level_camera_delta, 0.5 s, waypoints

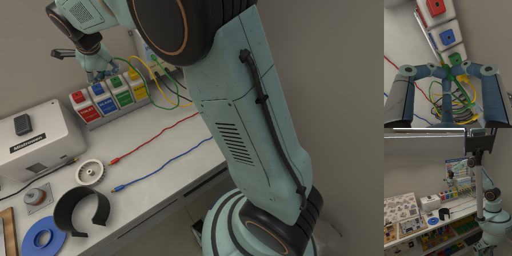R -306 441 494, -21 92 31, 33 -23 91, 11, tips 0 -11 129, 13 6 133, -14 5 133. Base. Head -32 58. Camera 695, 0 85 53, 100 0 0

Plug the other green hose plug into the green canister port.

R499515557538488466490t500501500i489496493m513497492 B500500500
